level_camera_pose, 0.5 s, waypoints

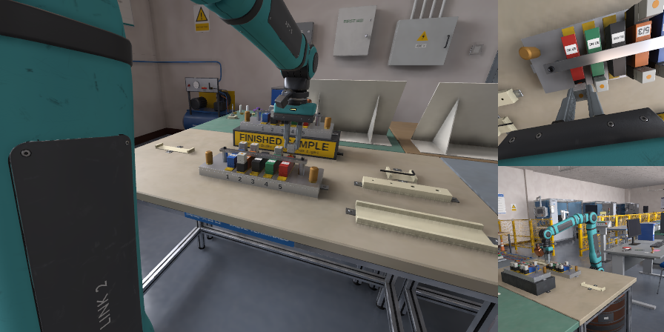R 130 208 652, 0 100 -1, -93 0 38, 21. Base. Camera 1107, 0 39 92, 100 -1 0
R532552413500600499407500538021 B500500500

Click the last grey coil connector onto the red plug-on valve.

R532553413500600500407500537000
